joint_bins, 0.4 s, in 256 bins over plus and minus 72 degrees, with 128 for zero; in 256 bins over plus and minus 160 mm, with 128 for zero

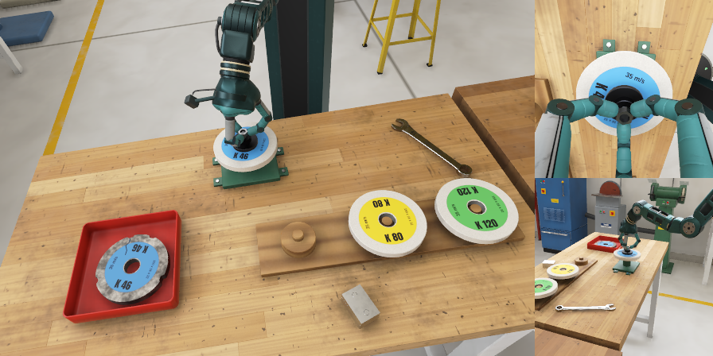R joints -17 23 84 -9 -68 -167, 560 133 110, 1 0 -100, -100 -8 -1, 19, tips 0 -17 137, 16 9 136, -16 9 136. Torso joints 842. Base. Camera 1069 480 697, -55 -32 -77, -41 91 -9

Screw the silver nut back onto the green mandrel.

126 129 126 117 124 145 2 128 132 125 122 124 124 132 125 124 128 128 128 128
